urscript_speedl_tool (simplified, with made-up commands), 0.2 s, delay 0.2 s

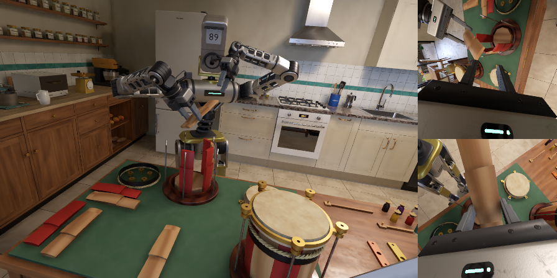R -41 232 823, 55 76 33, 73 -26 -63, 54. L 68 132 999, -28 78 -57, 36 63 69, 42. Base. Camera 572, 3 36 93, 100 -8 0

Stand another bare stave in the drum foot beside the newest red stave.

right: speedl(in_tool([0.048, -0.009, 0.090, 0.33, 0.52, 0.02]), a=5)
right: rq_move(153)
left: speedl(in_tool([0.000, 0.000, 0.000, 0.00, 0.00, 0.00]), a=5)
left: rq_move(157)
set_base([0.000, 0.000, 0.00])
